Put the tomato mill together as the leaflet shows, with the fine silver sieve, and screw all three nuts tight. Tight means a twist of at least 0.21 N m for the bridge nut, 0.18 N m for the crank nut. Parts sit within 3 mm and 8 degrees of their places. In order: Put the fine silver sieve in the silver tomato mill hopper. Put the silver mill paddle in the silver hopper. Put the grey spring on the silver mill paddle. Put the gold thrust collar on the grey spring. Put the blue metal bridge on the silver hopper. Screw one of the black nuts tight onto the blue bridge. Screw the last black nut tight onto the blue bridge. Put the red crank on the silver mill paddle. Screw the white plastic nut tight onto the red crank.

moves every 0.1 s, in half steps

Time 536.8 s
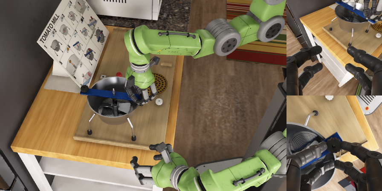C549 R495706432500600500569500428021t518481647i518518646m482505641r482494641e563664462 L500695365449558564578500562044t518530646i518470646m482470646r482530646e592687365

R497498516500604500500e495494503
R499498516500596500500e497500504
R502498514500582500500e499502504
R504498511500562500500t500510497i500486496m500494498r500506498e500502502
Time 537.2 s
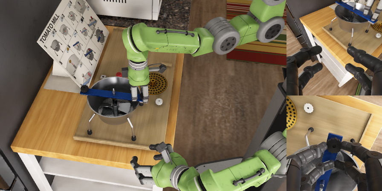C549 R494706434500600500507500400021t518481647i518519646m482505641r482494641e563663463 L500695365449558564578500563044t518530646i518470646m482470646r482530646e592687365

R505498507500540500500t500499500i500499500m500499500r500501500e500502502
R505498505500522500500i500501500m500501500r500499500
Rt500499500m500501500r500499500
R504498501500492500500t500499499i500501499m500502499r500498499
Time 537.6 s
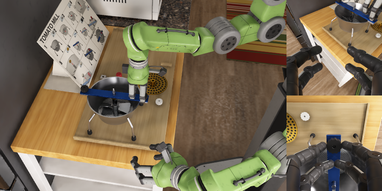C549 R494706435500600500487500401026t518479647i518521647m482507642r482492642e563663463 L500695365449558564578500562044t518530646i518470646m482470646r482530646e592687365

R503500496500476500500t500498500i500502500m500503500r500498500
R501500492500452500500t500494499i500506499m500512502r500489502
R502498490500424500500t501495500i500505500m500514504r500486504
R506498489500404500500t501497500i500503500m500513504r500487504
